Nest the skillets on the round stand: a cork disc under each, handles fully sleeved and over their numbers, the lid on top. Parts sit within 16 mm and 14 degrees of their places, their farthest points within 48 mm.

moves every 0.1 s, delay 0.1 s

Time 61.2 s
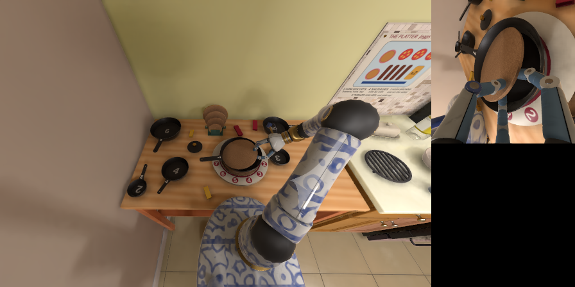C552 R547654361422563501563578499030t500498641i530516647m470517647e570556309 E500552

Ri499500500m501499498
Rt500496503i499500500m499500499
Rt500489500i499498500m497500499
Rt500488502m496500501
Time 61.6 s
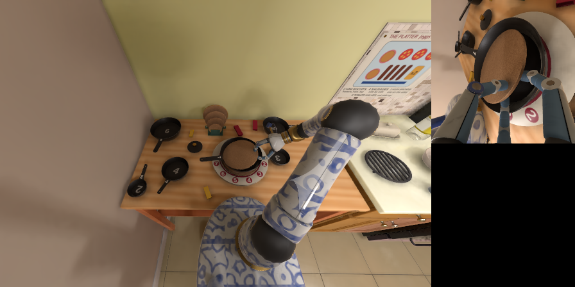C552 R547654361422563501563578499033t500501641i529522647m471521646e570556309 E500552

Rt500488501i500498500
Rt500488501i501500500m500500501
Rt500490499
Rt500492501m502500500
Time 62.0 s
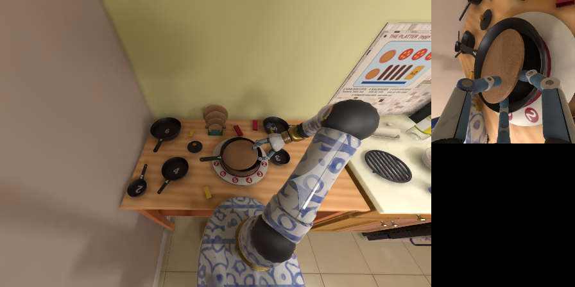C552 R547654361422563501563578499043t500486642i529520647m467522646e570555309 E500552

Rt500496501
hold
hold
R501499500500500497500
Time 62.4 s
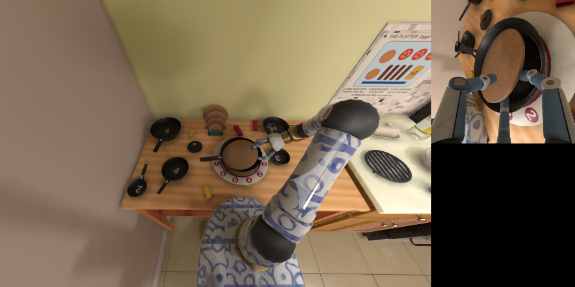C552 R547654361422563501563578499048t500479643i530521647m469522646e570555309 E500552

R503498500500500493500
R504497500500500488500
R504497499500500484500
R504496500500500482500
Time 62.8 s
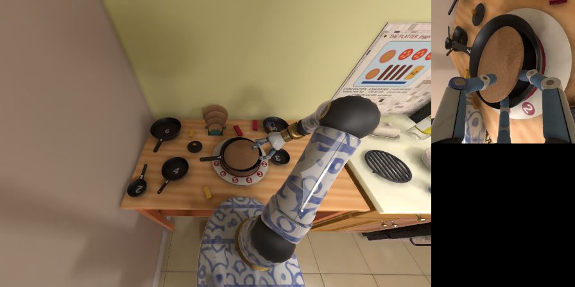C552 R548653361431572501572569499048t500479643i530521647m469522646e567552308 E500552

R505493500500500483500
R506483500500500489500
R507474500
R506475500t500497502i501499500m499498500
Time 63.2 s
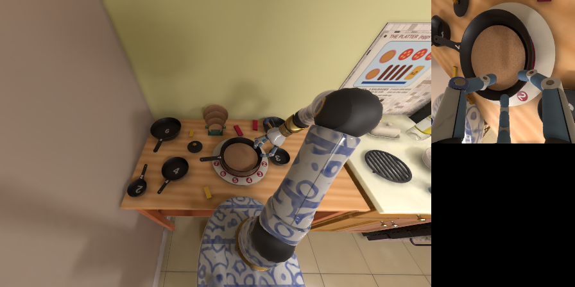C552 R551648361447585501585553499048t500479643i530521647m469522646e558545303 E500552

R504480500t500496503i502499500
R502489500t500496503i502498499m499498500
R501497499
Rt500499501i501499500
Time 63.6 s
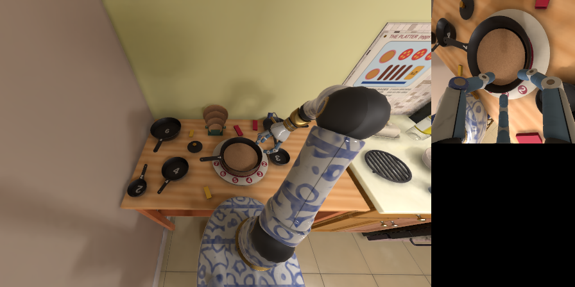C552 R553641361447585501585553499051t500474646i531519647m468520646e556542300 E500552

R500500500i501500500m500499500
hold
B497504500
B492512500
B487520500
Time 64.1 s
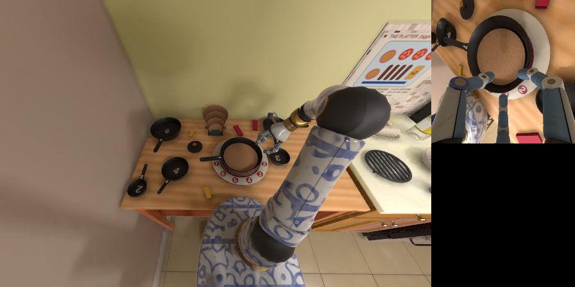C552 R553642360446584501584554499051t500474647i532519647m468519646e555542299 E500552

B482526500
B479530500
B477534500
B476536500
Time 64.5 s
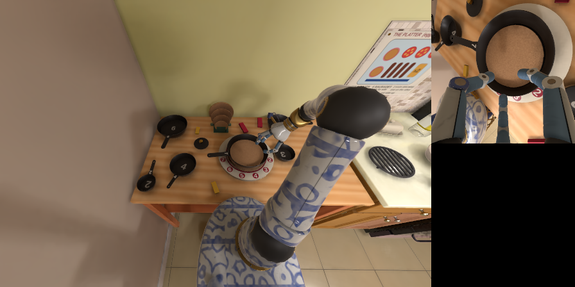C552 R553642361446584501584554499051t500474647i532519647m468519646e556542300 E500552

B476535500
B478531500
B481527500
B486521500
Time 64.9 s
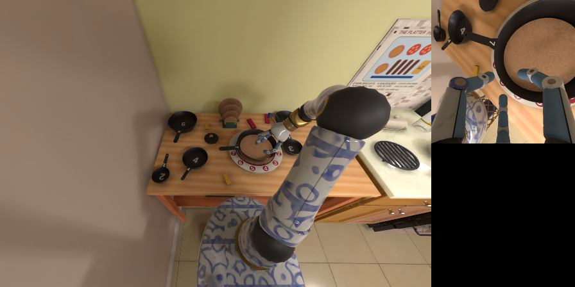C552 R553641361447585501585553499051t500474647i532519647m468519646e556542300 E500552

B491514500
B496506500
hold
hold
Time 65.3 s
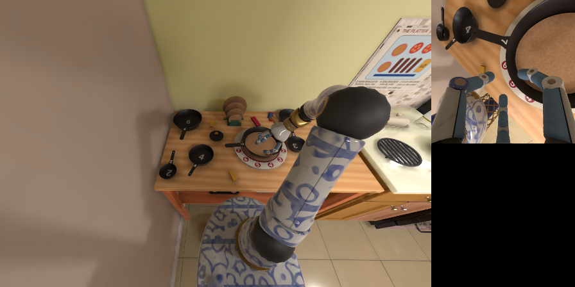C552 R553641361447585501585553499051t500474647i532519647m468519646e556542300 E500552

Rt500509503i491494501m509494501
Rt500520495
Rt500527485i490494500m510494500
Rt500527482i493496499m507496499
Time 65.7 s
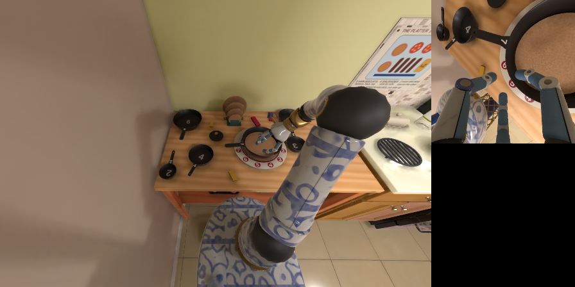C552 R553641361447585501585553499037t500483648i527515647m473515647e556542300 E500552

Rt500522482
Rt500517487
Rt500515487
Rt500512486m501500500
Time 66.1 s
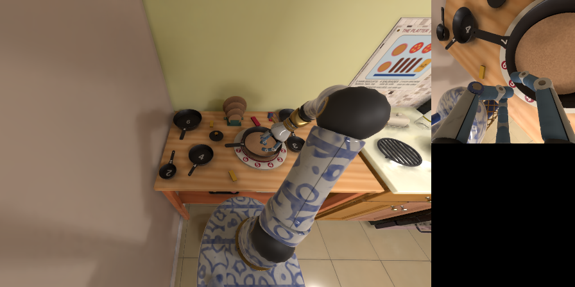C552 R553641361447585501585553499025t500514626i520512647m479512646e556542300 E500552

Rt500507489
hold
Rt500501496
hold
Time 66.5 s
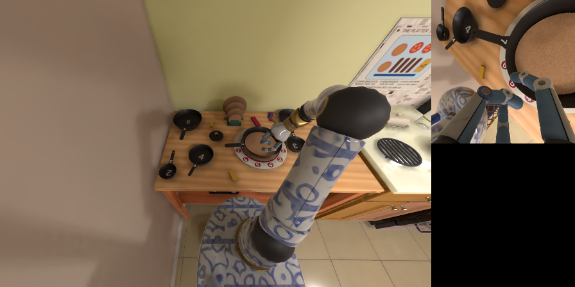C552 R553641361447585501585553499031t500525612i520511647m480511646e556542300 E500552

R499500499
R495503496501499497500
R489507492502497493500t500500501
R482511487504495488500t500500502
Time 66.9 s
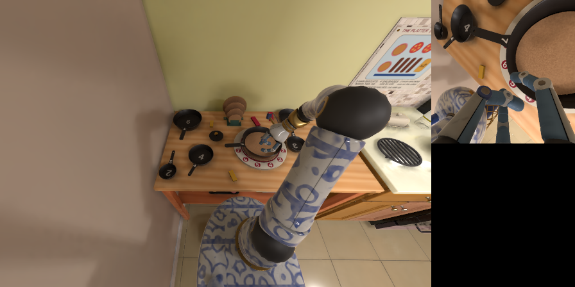C552 R552643359449586501586551500032t500526609i520511647m480512646e555542299 E500552

R477515483505494485500
R475517482504493483500
R475517482503493483500
R475517482503493483500
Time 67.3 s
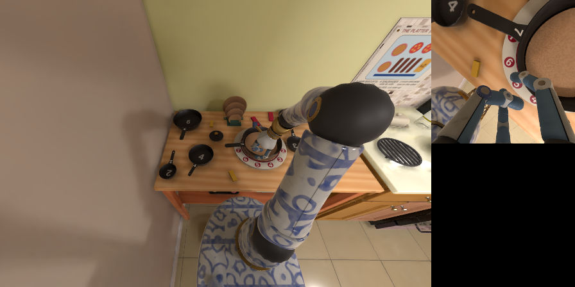C552 R542650352470595503595530511032t500526611i520511647m480512646e546536292 E500552

R475517481503493483500
R475517481503493483500
R474517481502493483500
R474517481501493483500
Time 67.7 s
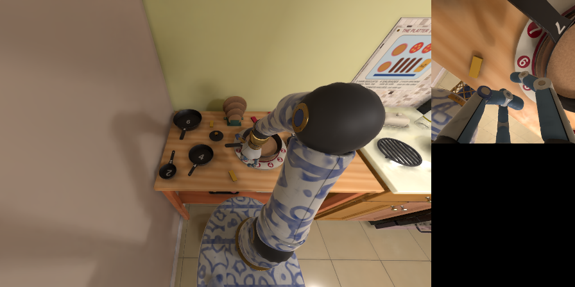C552 R532658344494600505597504523032t500526611i520511647m480512646e536534287 E500552

R475517482501493483500
R480514486501494486500
R485510490500496490500
R492506494500498495500
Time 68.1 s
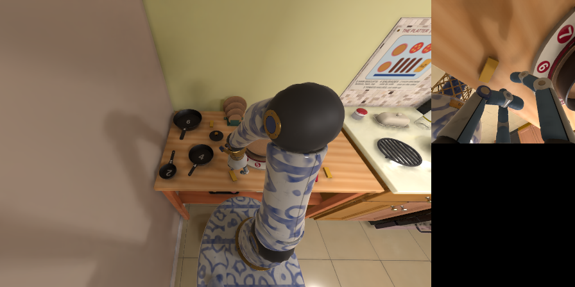C552 R523664337516598507593482532032t500526612i520511647m480512646e526534288 E500552

R497502498500499498500
hold
hold
hold
hold
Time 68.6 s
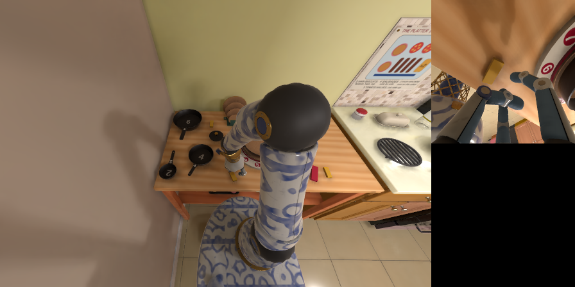C552 R522665336520598507592479533032t500526611i520511647m480512646e523535290 E500552

R500508496
R500516493
R500519495
R499518498
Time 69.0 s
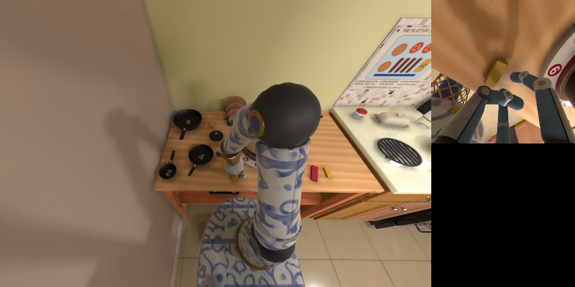C552 R522670334520598507592479533032t500526612i520511647m480512646e521536292 E500552

R493511497
R487504495
R482502493
R479500492i501497501m499496501
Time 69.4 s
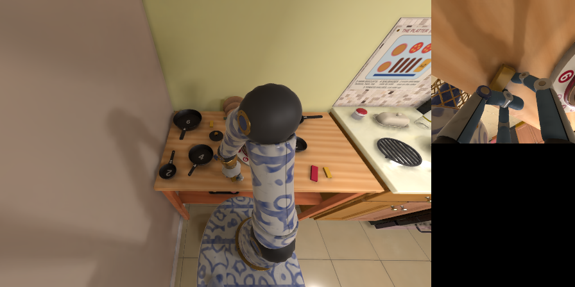C552 R518674333520598507592479533032t500526611i519513646m481514646e517538295 E500552

R487494495i502495501m498494501
R497486499i502494501m497493501
R501480500i500499500m500499500
R501480500i499502500m501502500
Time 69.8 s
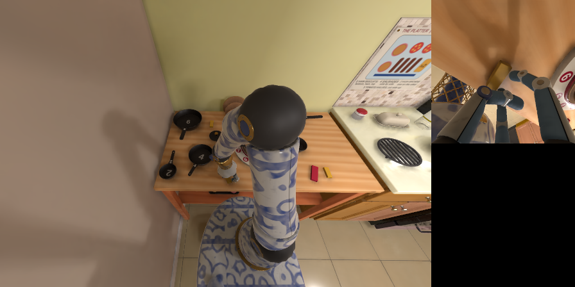C552 R513670331520598507592479533032t500526611i521508647m478507647e516537292 E500552

R500487500i499503499m502504499
Ri499502499
hold
hold
